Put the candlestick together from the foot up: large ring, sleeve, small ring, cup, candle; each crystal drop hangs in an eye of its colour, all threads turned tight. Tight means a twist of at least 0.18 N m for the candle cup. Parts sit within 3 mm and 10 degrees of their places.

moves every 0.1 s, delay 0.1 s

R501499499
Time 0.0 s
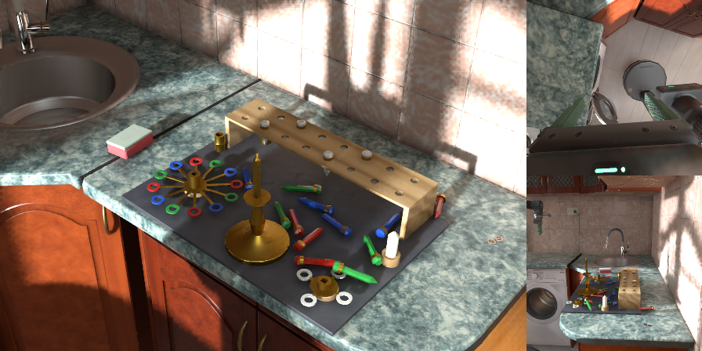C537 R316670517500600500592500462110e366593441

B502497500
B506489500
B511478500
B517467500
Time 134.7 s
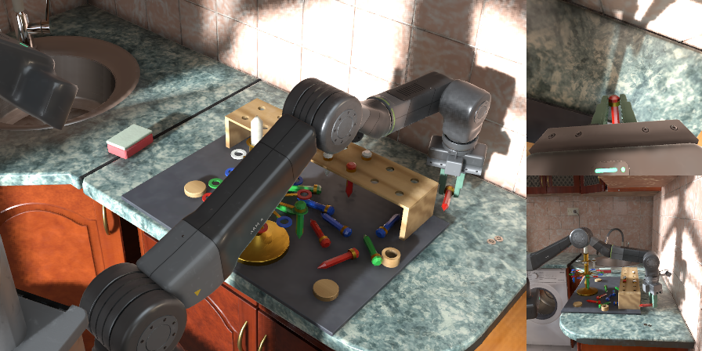C537 R598736557504599513595500469020e520652499

R496445501517492495500
R486448496520491496500
R474454490521490497500
R464462483521490497500
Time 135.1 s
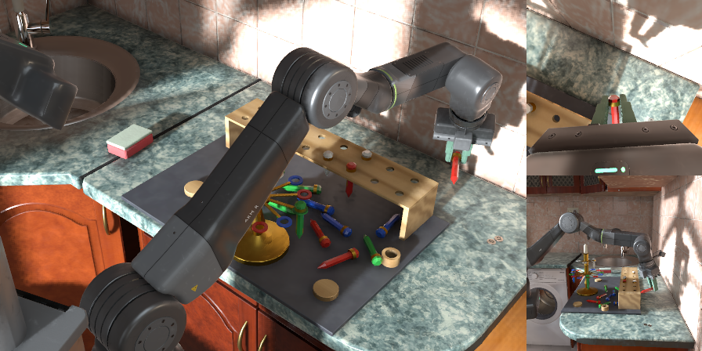C537 R595714556507592540598501481020e513629485

R458470480521491498500
R455478477520491498500
R453483476519491499500
R452486475518491500500
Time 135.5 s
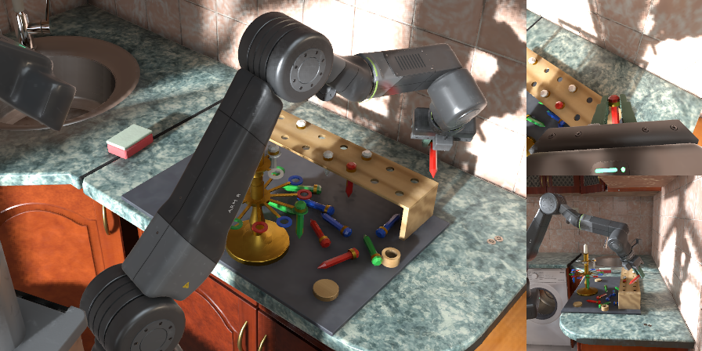C537 R577702547503575566600500495020e501611468

R451488475517491500500
R451489474517491501500
R451489474517491502500
R451488473517491502500
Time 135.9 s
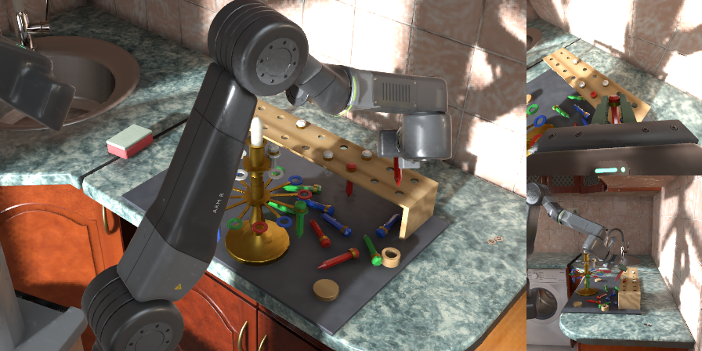C537 R557697536494555583600500507020e493603456

R450488473517490502500
R449489473517490503500
R450489473517491504500
R450488473518491505500
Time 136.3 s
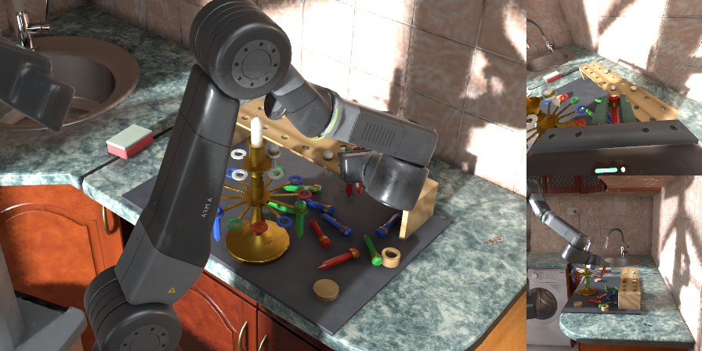C537 R535692524482532593598500519020e489600448

R450488472518490505500
R451489471517490505500
R451489471516490506500
R450489471516490507500
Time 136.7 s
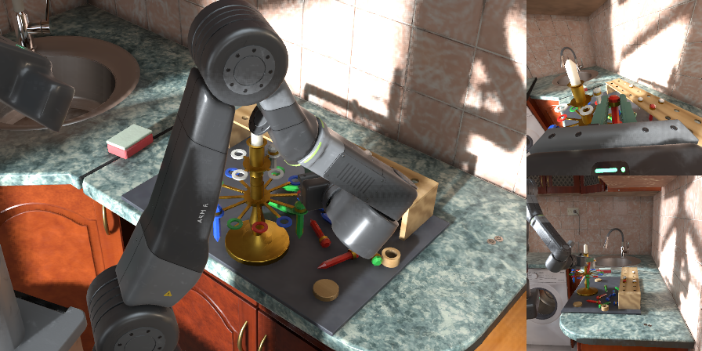C537 R515687512469507595595500531020e490600444

R453491472516491507500
R464499478512493505500
R476506486508494503500
R488506493504496502500
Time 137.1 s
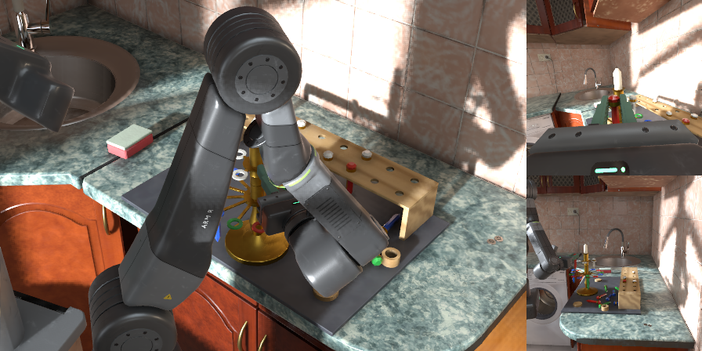C537 R497685502460486591592500540020e498603444

R496503497
hold
hold
hold
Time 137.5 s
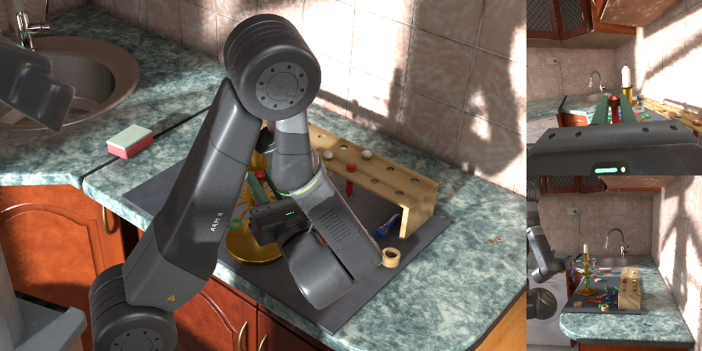C537 R496687501459483589591500542020e500604444

hold
hold
R498500501
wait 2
R499499500
hold
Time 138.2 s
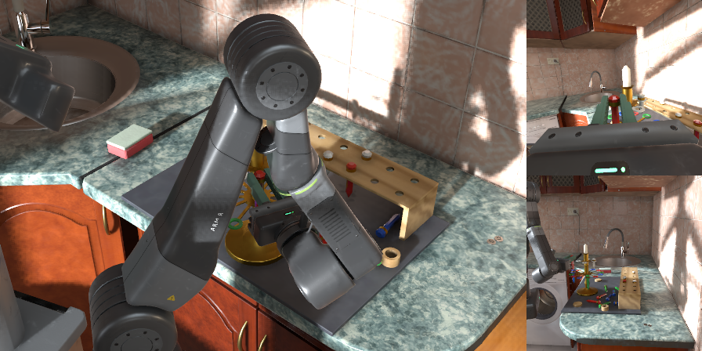C537 R495687501458483589591500542020e500604444

R499502500
R499508500501500499500
R499514500
R499519500
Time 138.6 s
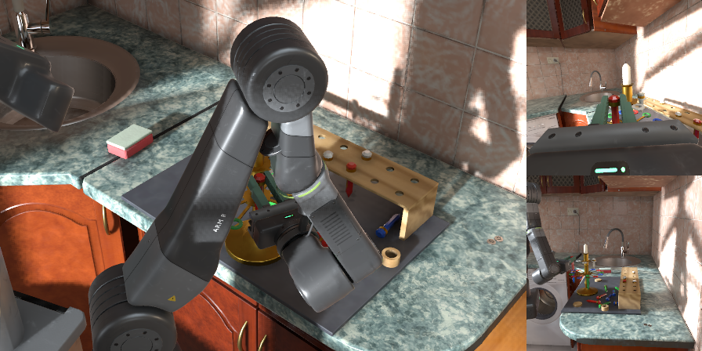C537 R495690501458483589591499542020e504607446

R499523500
R499525500
R499525500
R499525500
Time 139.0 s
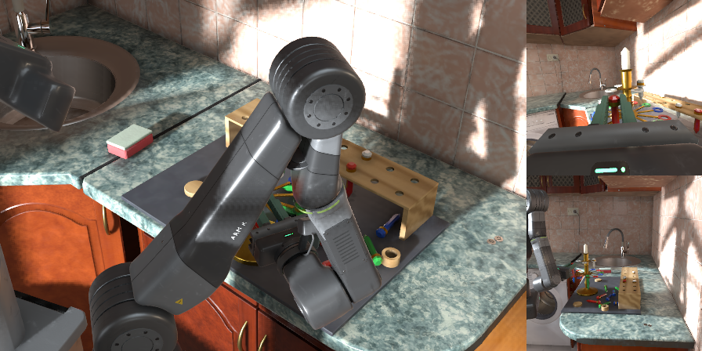C537 R496701501458482589591499542020e517616449

R499521500
R499514500
R498507500500500500512
hold
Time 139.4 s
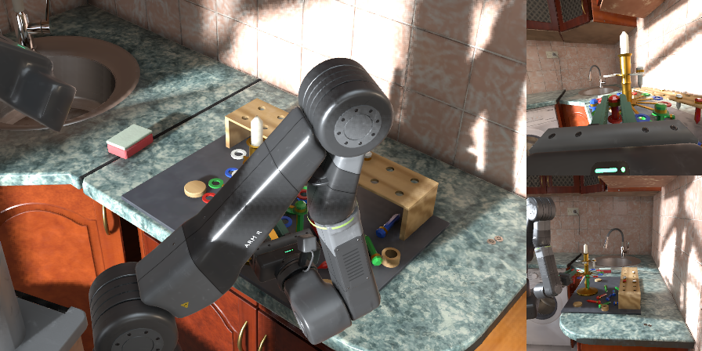C537 R496708501458482589591499542020e524623452

hold
hold
hold
hold
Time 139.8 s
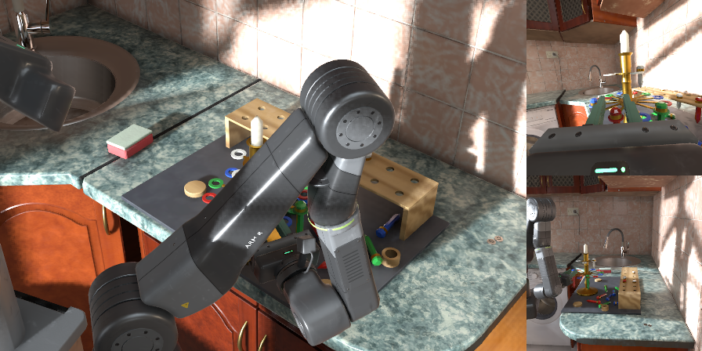C537 R496708501458482589591499542032e524623452

R499500500
hold
hold
R504490499497500498506
R512485497493501497500
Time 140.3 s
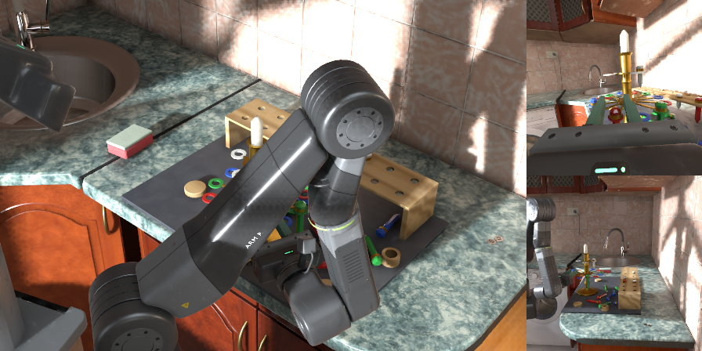C537 R497706501458484589591499542032e522621451

R527497493486502494500
R541516491479503491500
R546528497474504489500
R544534506472504488500
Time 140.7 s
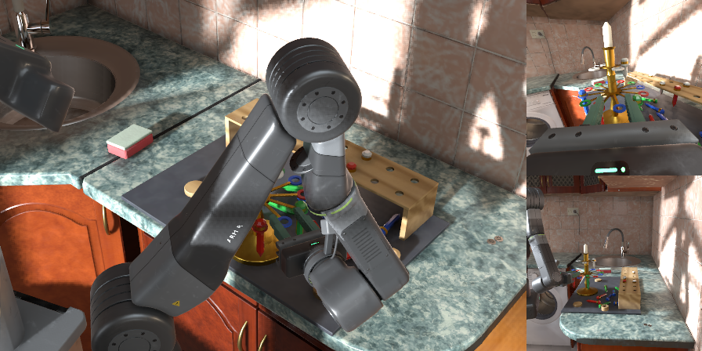C537 R512711498462515591592500539038e510610444

R538539516472504489500
R532541523473504489500
R526541527474504490500
R521539528477504492500
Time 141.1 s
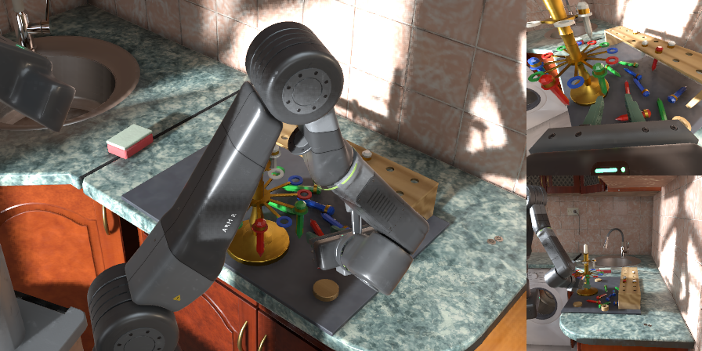C537 R527728507472555579594500534038e506609453

R511532525484503494500
R502523519491501497500
R498512510
R498504503499501499500
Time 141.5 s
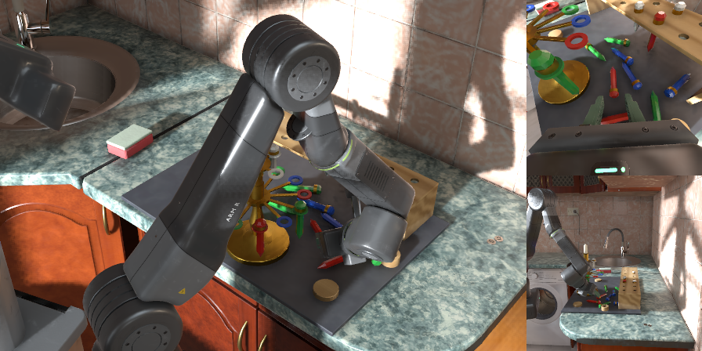C537 R531738515476568570595500532038e507612462

R498500500
hold
R498501500
R497506504
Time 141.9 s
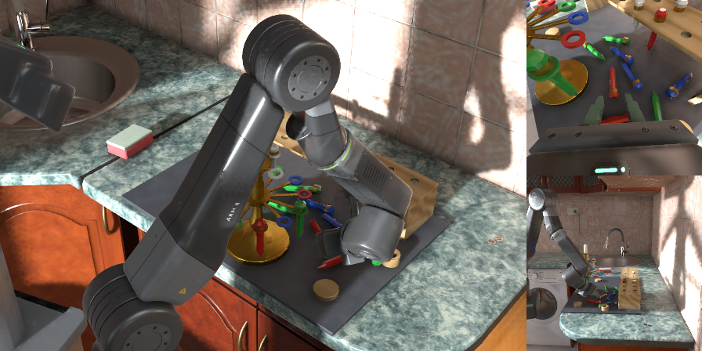C537 R530739515478568570595500531038e506612462

R495511509501499500500
R495512511
R495510510500500500500
R496506507
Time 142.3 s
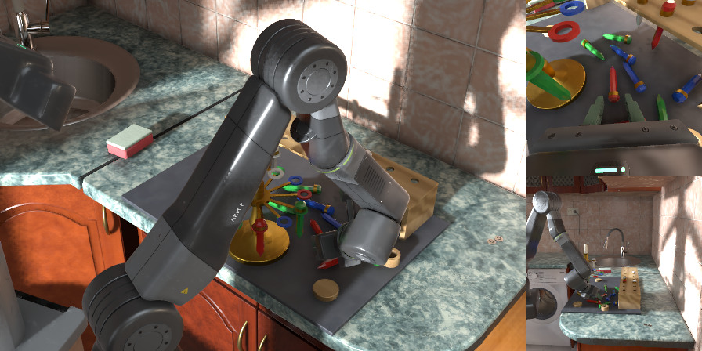C537 R529743520477568570595500531038e509616466

R497503503500500500462
hold
hold
hold
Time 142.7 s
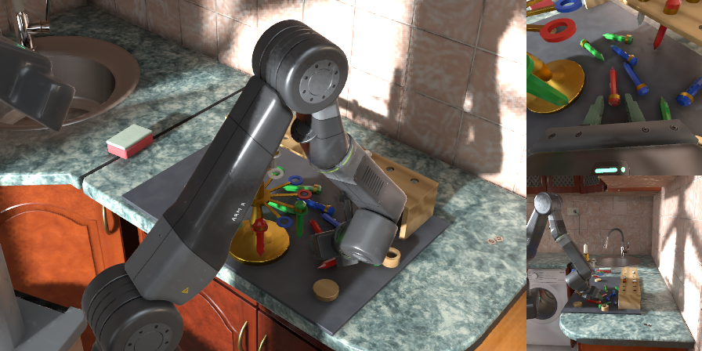C537 R528744520477567570595500531022e510616467

hold
hold
R499498500
R499488500
R499475499
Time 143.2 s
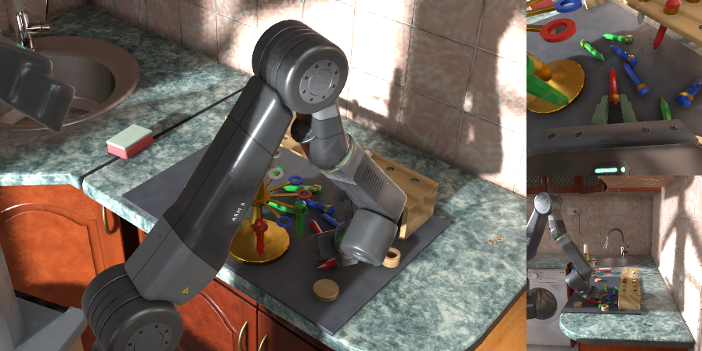C537 R528743521477568570595500531020e508615466

R498463499
R498455499
R498451500500501500500
R499451500498502500500
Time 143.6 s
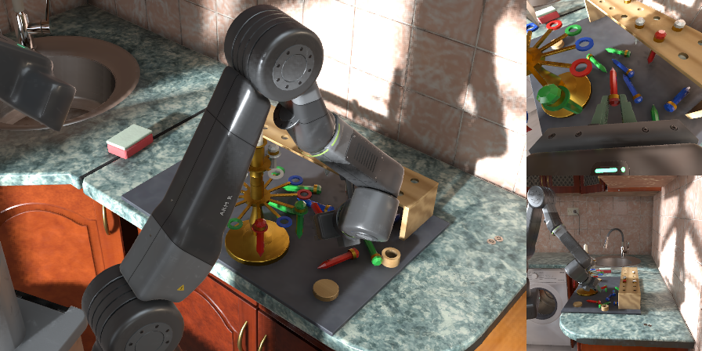C537 R528727520477568570595500531020e494605459

R499456500492508501500
R498463500486515502500
R498471501484519502500
R498478501483520502500
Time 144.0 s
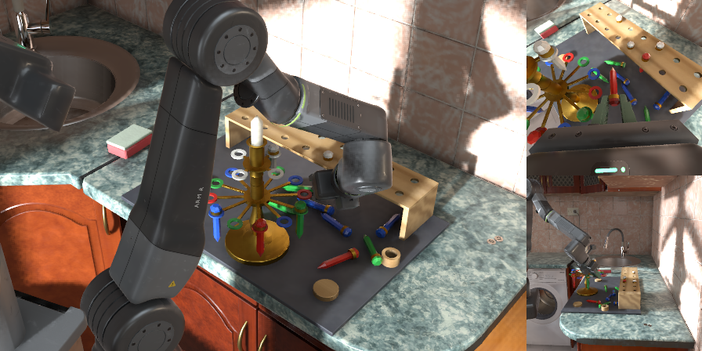C537 R528709520486577562599505516020e476596452

R499484500482521503500
R499487499481522503500
R498489499480523503500
R497490499480524503500
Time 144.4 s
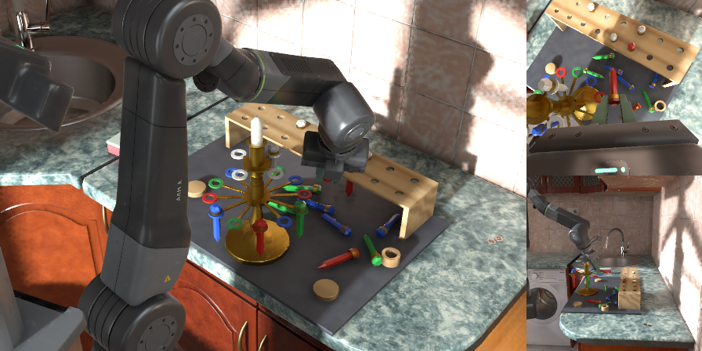C537 R528702520499591541598509482020e467594451

R496491498479525503500
R495492498478525504500
R494492498478526508500
R493492499480528512500
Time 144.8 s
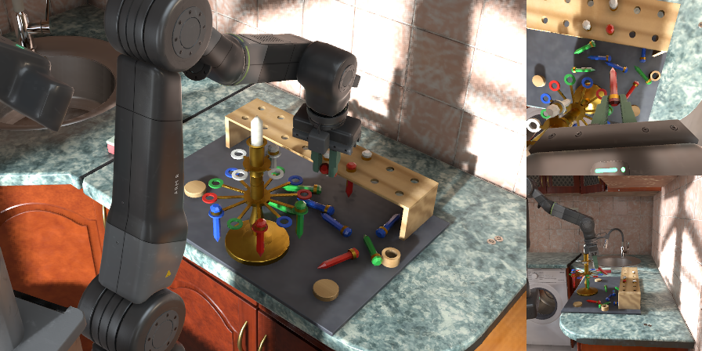C537 R526698520503600509584503446020e467596459

R491492500484528516500
R489491501487527520500
R489491502490527522500
R489491503491527522500
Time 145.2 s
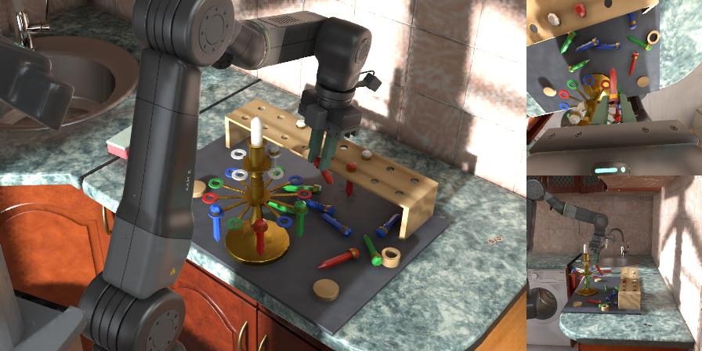C537 R522695520476597489554504416020e476601468

R489492504491527522500
R489493504491526521500
R491498503493521518500
R494502503495515513500
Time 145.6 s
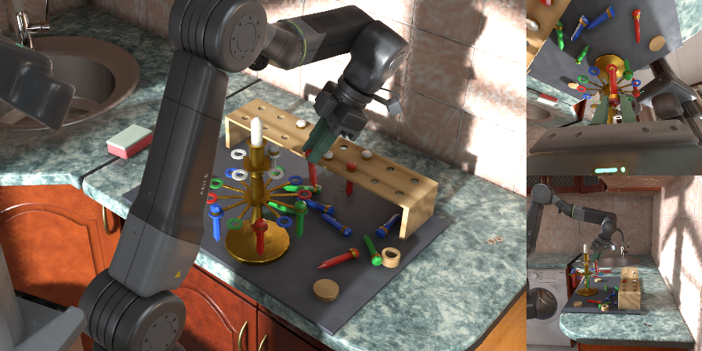C537 R517692523441581494513502401020e486606473

R497502502497508506500
R498500500
hold
hold
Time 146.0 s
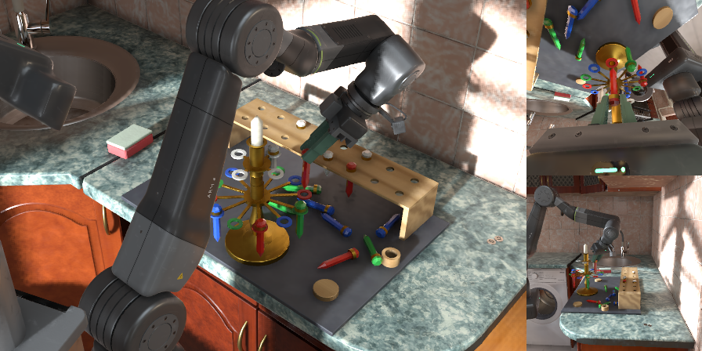C537 R517693523436577496506500400020e487607473

hold
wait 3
R499499498
hold
hold
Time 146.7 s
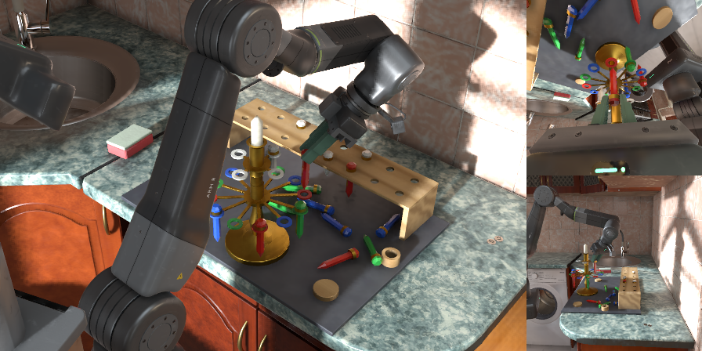C537 R517693523437577496506500400020e487607473

hold
R498505500501500499500
R498511500501501498500
R498517500
R498521500
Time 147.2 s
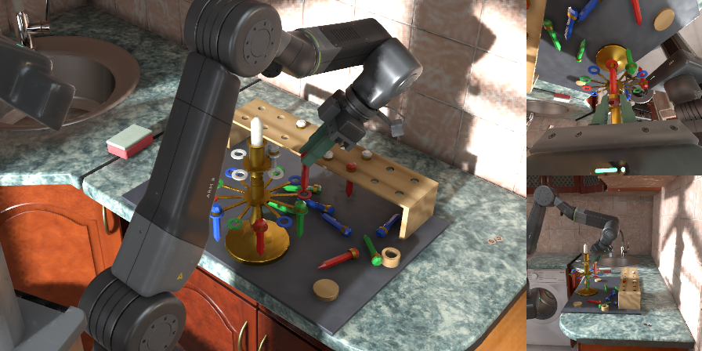C537 R516696523438578497505501400020e488607474

R499524500
R499525499
R499524498
R499522499
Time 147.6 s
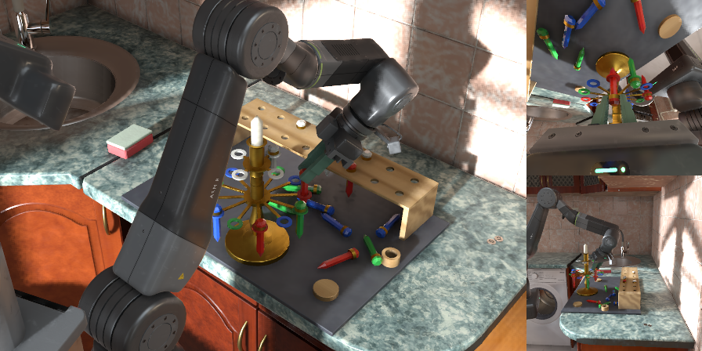C537 R516707523438578497505500400020e491610477

R499516499
R499510499500500499512
R499504499
hold
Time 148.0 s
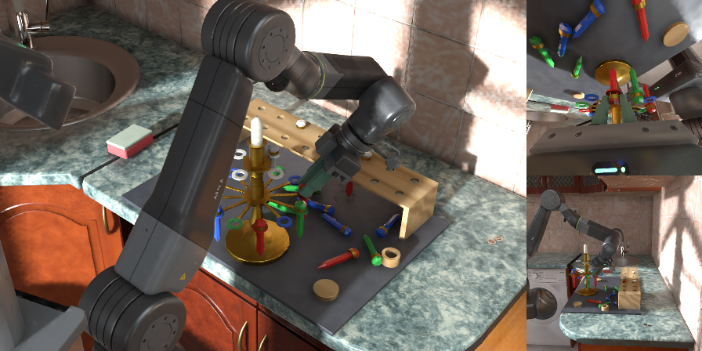C537 R516714523438578497505500400020e492612479

hold
hold
hold
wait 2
R503487500
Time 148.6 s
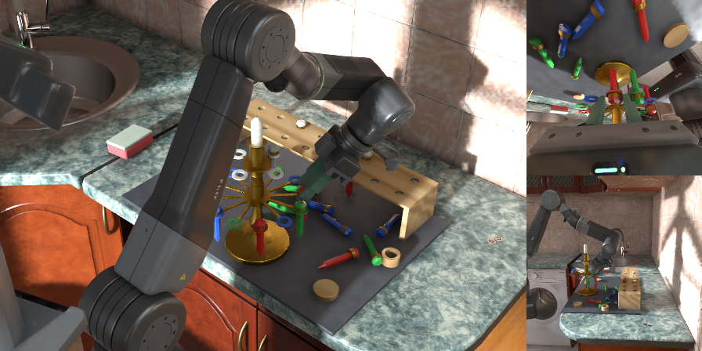C537 R516714523438579497505500400032e492612479

R508478504500501498506
R509486519500504490500
R508501537500508481500
R506513547499511476500
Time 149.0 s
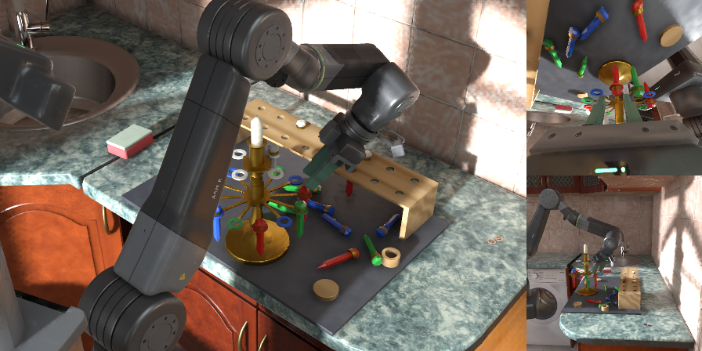C537 R520709532450587500499500400038e488610479

R504520548498513473500
R500524545496513471500
R493524541495513470500
R483524532494514470500
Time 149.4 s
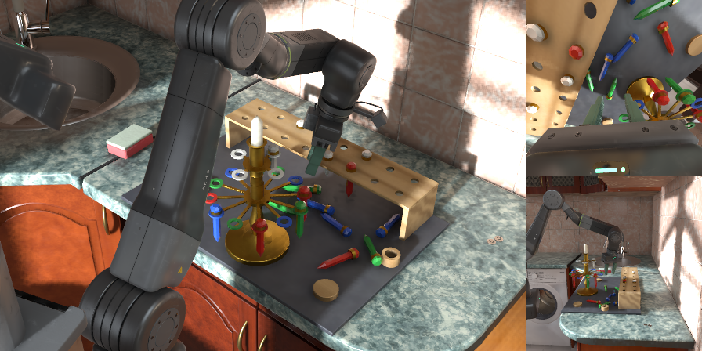C537 R521717549484599501482498402038e478612489

R474523523493514470500
R465521512492513471500
R458519504491512472500
R456518498490512474500
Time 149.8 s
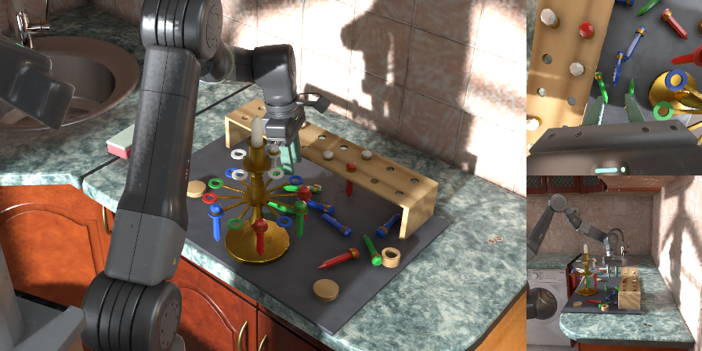C537 R509727558526596488462499408038e462616499

R459518495490512477500
R474519493492509484500
R491519492495505491500
R500512493
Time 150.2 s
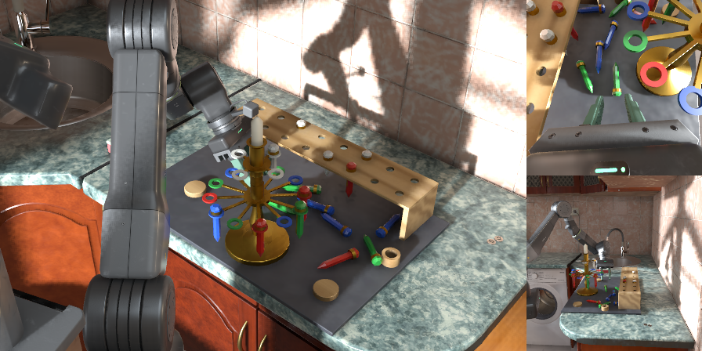C537 R495735556550582471449500414038e451625510

R501503497500501499500
R500499499
hold
hold
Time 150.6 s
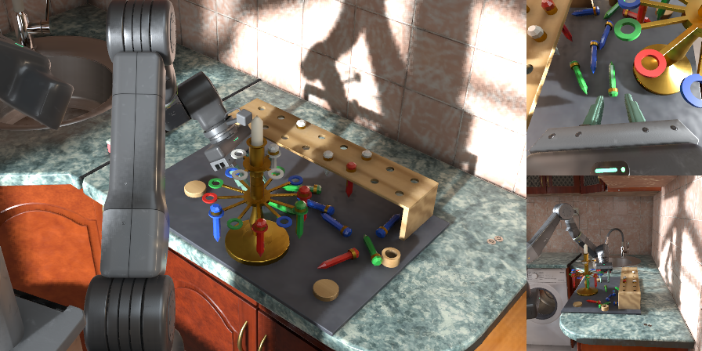C537 R495737555551580469448500415038e451625510

hold
R502499499
hold
hold
hold
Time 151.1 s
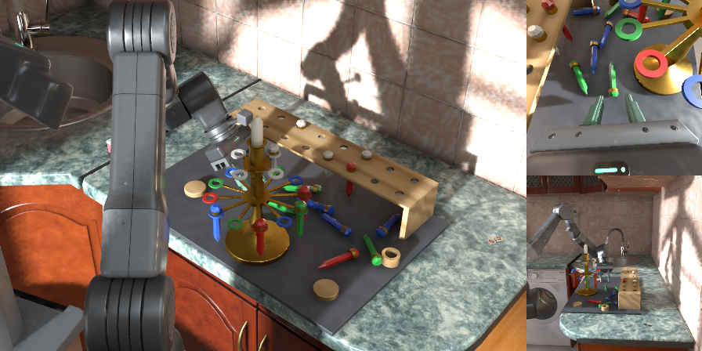C537 R495737555551580469448500415038e451625510

R505506497
R510512495499501500500
R511514494
R509512494
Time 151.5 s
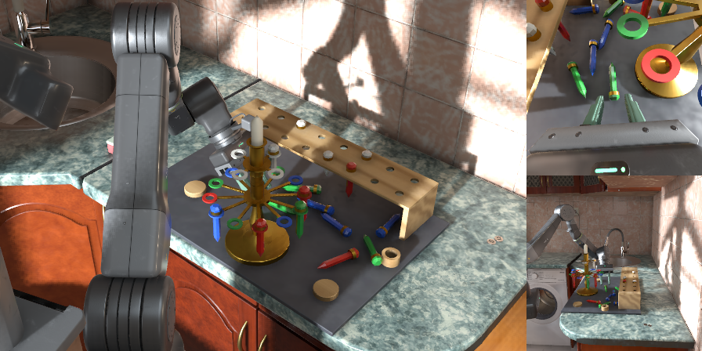C537 R498742554551580468447500415038e453628513

R506508495
R503503497501500500462
hold
hold
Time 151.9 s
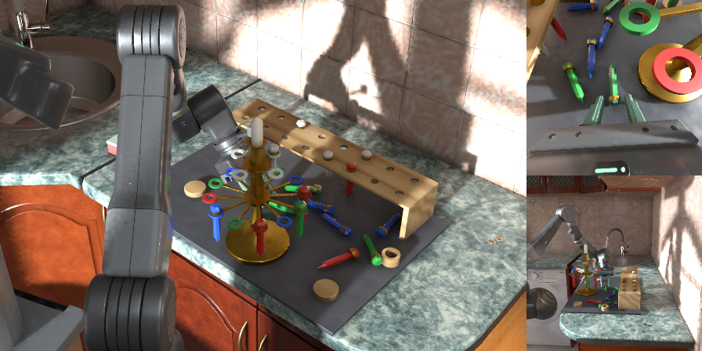C537 R500744553551580468447500415038e454628513

hold
hold
hold
R498498500
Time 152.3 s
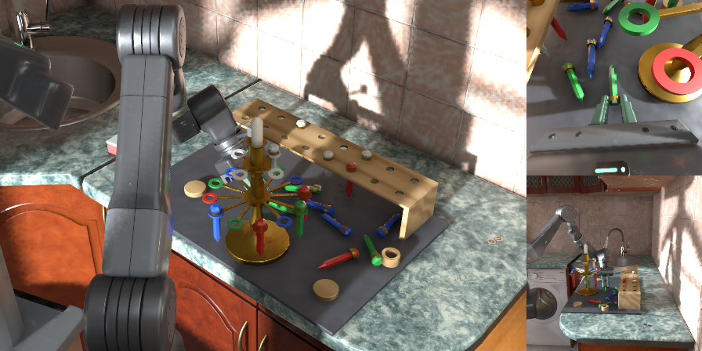C537 R500744553551580468447500415020e454628513

R492492504500500501500
R486484508501500502500
R485475508505499509500
R488468506510497518500
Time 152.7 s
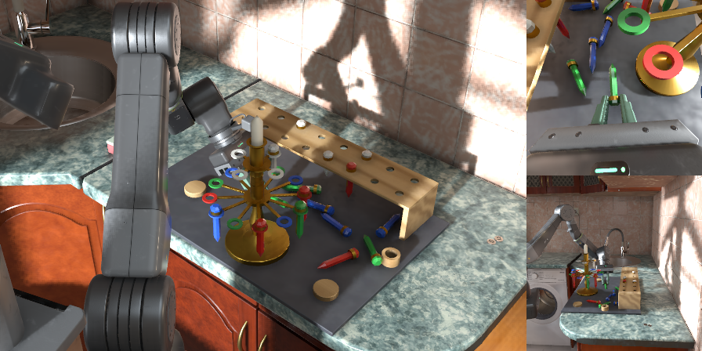C537 R495738556546584471448500415020e452624509

R494463502514495523500
R498463499514495525500
R499463498513495526500
R499463498513495527500
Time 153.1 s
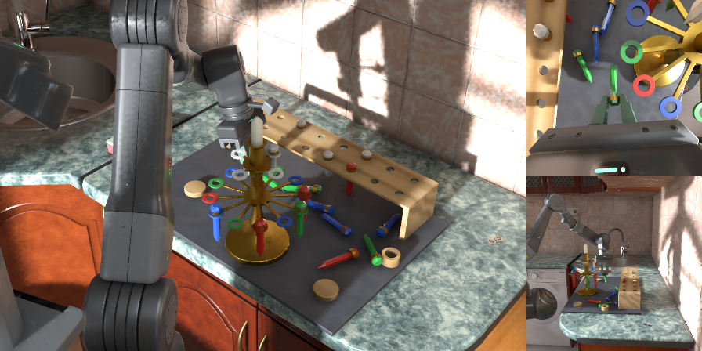C537 R493722557513599492454499411020e459610491

R500463496513495527500
R502464495512495527500
R504464492511495528500
R506465490511495528500
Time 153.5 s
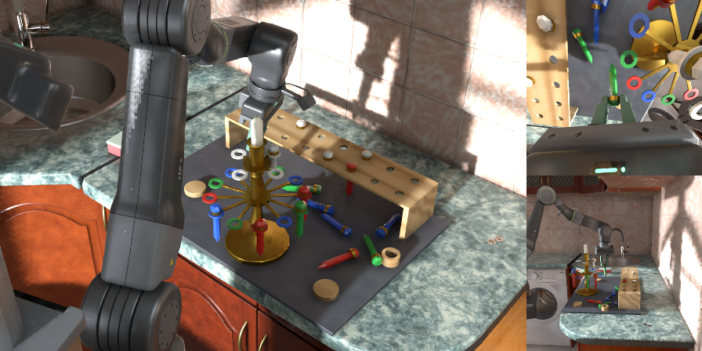C537 R494706555473596511461499408020e468604479

R509467486511495528500
R512468483510494528500
R517470478509494527500
R520475476508495525500
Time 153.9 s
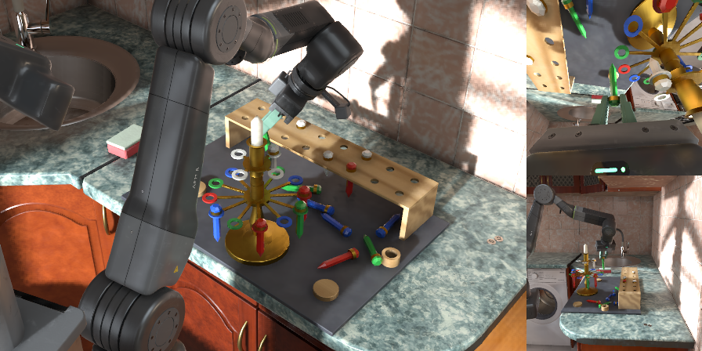C537 R499692548437574521469500405020e480605475

R517491480504497516500
R511507487
R503509494
hold
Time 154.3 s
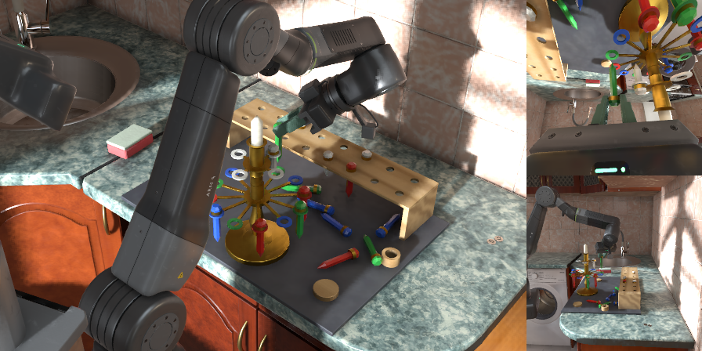C537 R505692542426564522472500404020e487608475

R499501499
hold
hold
hold
R498499499
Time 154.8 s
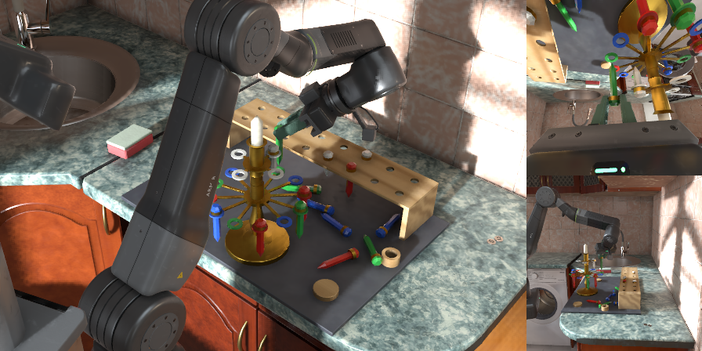C537 R505692542426564521472499404020e487608475

R497499500
hold
hold
hold
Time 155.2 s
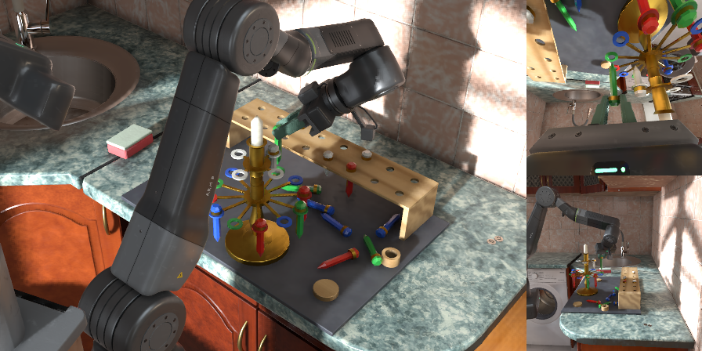C537 R505692543426564521472499404020e487608475

R499505498502500499500
R498511498503501497500
R498517499
R498521500
